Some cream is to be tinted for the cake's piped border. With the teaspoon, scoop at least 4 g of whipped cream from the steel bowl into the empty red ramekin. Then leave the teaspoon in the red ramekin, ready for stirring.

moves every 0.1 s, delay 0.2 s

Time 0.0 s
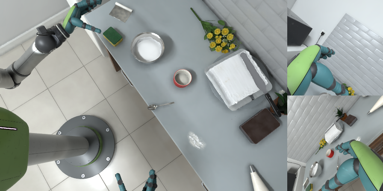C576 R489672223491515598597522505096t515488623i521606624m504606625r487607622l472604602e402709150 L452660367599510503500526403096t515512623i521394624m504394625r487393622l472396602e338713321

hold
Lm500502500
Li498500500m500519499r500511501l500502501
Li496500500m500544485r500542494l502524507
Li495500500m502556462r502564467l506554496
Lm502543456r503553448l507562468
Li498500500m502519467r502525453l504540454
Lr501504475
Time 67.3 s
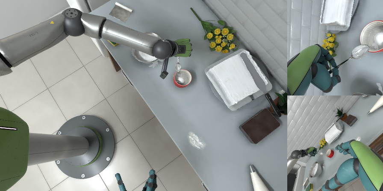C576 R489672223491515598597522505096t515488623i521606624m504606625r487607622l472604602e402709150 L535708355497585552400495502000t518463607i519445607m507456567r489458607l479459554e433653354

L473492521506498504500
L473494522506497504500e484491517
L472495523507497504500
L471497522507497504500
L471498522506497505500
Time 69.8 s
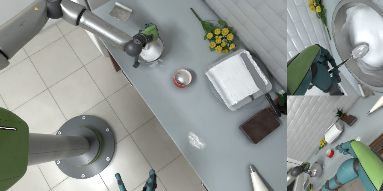C576 R489672223491515598597522505096t515488623i521606624m504606625r487607622l472604602e402709150 L498715384475555580403482482000t518463607i519445607m507456567r489458607l479459554e412652372

L500512498493500500500
L500511497491500500500
L500509496488500499500
L500507496487500499500
L500505496486500500500
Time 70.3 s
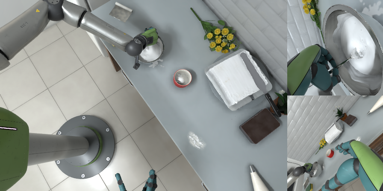C576 R489672223491515598597522505096t515488623i521606624m504606625r487607622l472604602e402709150 L498723382475564572403480484000t518463607i519445607m507456567r489458607l479459554e412655371

L500503497485500500500
L500501498485500500500
L500499499485500500500
L500497500485500500500
L500495501486500500500e494492505
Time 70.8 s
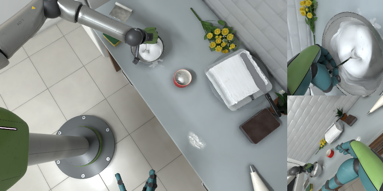C576 R489672223491515598597522505096t515488623i521606624m504606625r487607622l472604602e402709150 L498725380475583550403476491000t518463607i519445607m507456567r489458607l479459554e407653374

L500494502486500500500
L501492503486500499500
L501491504486500499500
L502489505486500500500
L503488505488500500500
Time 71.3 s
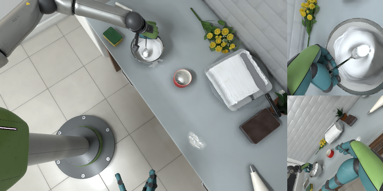C576 R489672223491515598597522505096t515488623i521606624m504606625r487607622l472604602e402709150 L498722380476593527403475498000t518463607i519445607m507456567r489458607l479459554e404651376

L502489504491500500500
L502491503493500500500
L502493502496500500500
L501496501498500500500
hold
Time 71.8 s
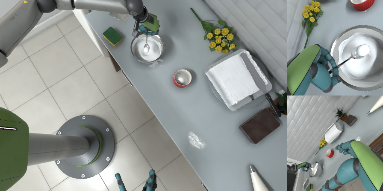C576 R489672223491515598597522505096t515488623i521606624m504606625r487607622l472604602e402709150 L499717382475596512403475502000t518463607i519445607m507456567r489458607l479459554e404650377

hold
hold
hold
hold
L504499497
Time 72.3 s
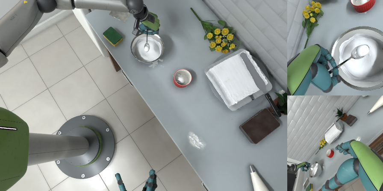C576 R489672223491515598597522505096t515488623i521606624m504606625r487607622l472604602e402709150 L499717382475596511403475502000t518463607i519445607m507456567r489458607l479459554e404650377

L509498493500499500500
L515496489501498499500
L519496486
L522497483501499499500
L525497481501498499500
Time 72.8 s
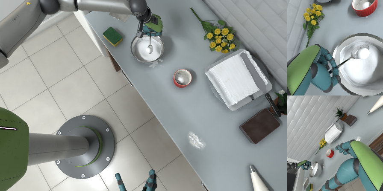C576 R489672223491515598597522505096t515488623i521606624m504606625r487607622l472604602e402709150 L505715377476596511403476500000t518463607i519445607m507456567r489458607l479459554e410650374

L526497480501498499500
L526499479501498498500
L526501479501498498500
L527501479501498499500e526499479
L528502479502498499500
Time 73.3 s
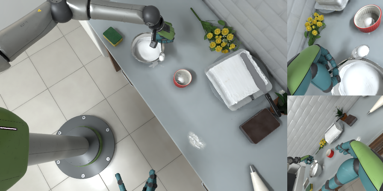C576 R489672223491515598597522505096t515488623i521606624m504606625r487607622l472604602e402709150 L519715367478597511402478496000t518463607i519445607m507456567r489458607l479459554e422652365

L526503481502498498500
L525505481501498498500
L525505481501498499500
L524506481502499499500
L522506483504499499500
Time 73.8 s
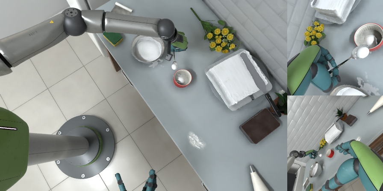C576 R489672223491515598597522505096t515488623i521606624m504606625r487607622l472604602e402709150 L534717355479597513402480492000t518463607i519445607m507456567r489458607l479459554e436652350

L517504487507499499500
L513501489510500499500
L508498492513501500500
L505495493515501500500
L503494494517502500500
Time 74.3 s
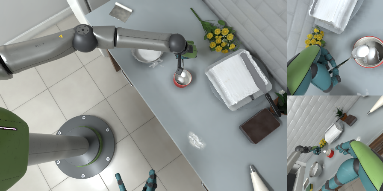C576 R489672223491515598597522505096t515488623i521606624m504606625r487607622l472604602e402709150 L542718349480595524402482489000t518463607i519445607m507456567r489458607l479459554e444652338

L502493494517503500500
L502493493517503500500
L502493492517503500500e505495491
L502494491517503500500e506496488
L502495491518503500500e506499486
